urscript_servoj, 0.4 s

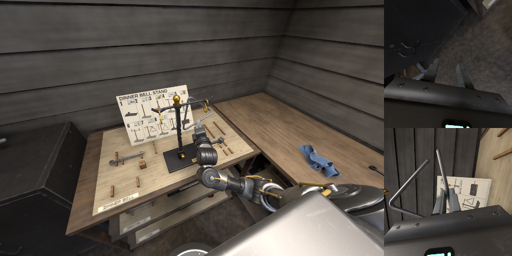R joints 22 22 -52 117 74 -32 -117, 603 -271 967, 96 -27 7, -1 -28 -96, 9. L joints 24 84 -77 130 -28 -60 47, 290 499 727, 35 29 -89, -77 -45 -45, 42. Torso joints 693. Base. Head -23 41. Camera 128 -33 1396, 69 -29 -66, -39 -92 0
servoj([0.3778, 0.3891, -0.9061, 2.0434, 1.2843, -0.5623, -2.0394]) # right
rq_move(233) # right
servoj([0.4185, 1.4692, -1.3505, 2.2688, -0.4974, -1.0475, 0.8283]) # left
rq_move(158) # left
set_torso([0.693])
set_base([0.000, 0.000, 0.0000])
set_head([-0.3990, 0.7193])

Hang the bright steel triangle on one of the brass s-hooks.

servoj([0.2445, 0.2257, -0.7235, 2.0838, 1.2459, -0.4988, -1.9978]) # right
rq_move(255) # right
servoj([0.4180, 1.4694, -1.3509, 2.2691, -0.4964, -1.0475, 0.8276]) # left
set_base([0.000, 0.000, 0.0002])
set_head([-0.3979, 0.7193])
